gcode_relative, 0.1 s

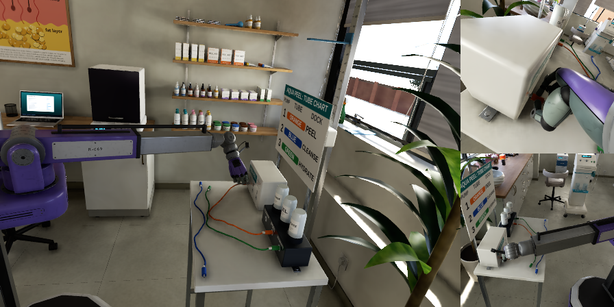R 873 -110 911, 33 -11 -94, -31 -95 0, 0, tips 15 37 104, 20 58 103, 7 33 70, -8 29 64, -17 31 56. Base. Camera 172 -1052 1523, 50 79 -37, 86 -50 9

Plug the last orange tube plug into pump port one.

G91 G1 X1.5 Y-0.8 Z0.6
M100 (thumb) 0.4 1.0 -0.8
